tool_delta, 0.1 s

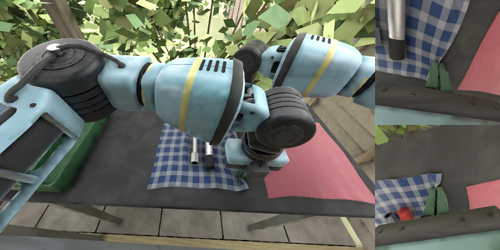R 155 356 354, 0 100 1, 100 0 -5, 2. L 137 356 145, 0 100 0, 100 0 -6, 2. Base. Head 3 49. Camera 1219, 0 75 66, 100 0 0

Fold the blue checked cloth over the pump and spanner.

R500499499499500500498 L500499499500500500498 B500500500 E500500
